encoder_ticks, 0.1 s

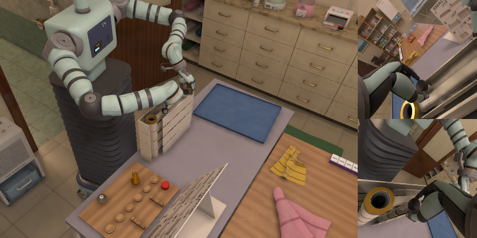R joints 62 49 -56 83 143 -100 -45, 452 -148 1099, 0 0 -100, -46 89 0, 21, tips 12 16 104, 12 63 105, 5 37 62. L joints 75 35 -72 100 72 -91 102, 496 14 1100, -1 -1 -100, -99 17 1, 21, tips 13 -16 105, 13 -63 105, 6 -36 62. Torso joints 406. Base. Camera 821 -1034 1968, -23 68 -69, 93 36 4
2757,2602,1416,2990,3673,911,1532,21,12,16,104,12,63,105,5,37,62,2897,2445,1227,3191,2867,1015,3204,21,13,-16,105,13,-63,105,6,-36,62,406,0,0,2048

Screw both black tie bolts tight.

2825,2524,1365,2868,3817,666,1392,20,12,18,104,12,61,105,5,37,63,2951,2364,1185,3129,2986,768,3604,19,13,-19,105,13,-61,105,6,-36,62,406,0,0,2048
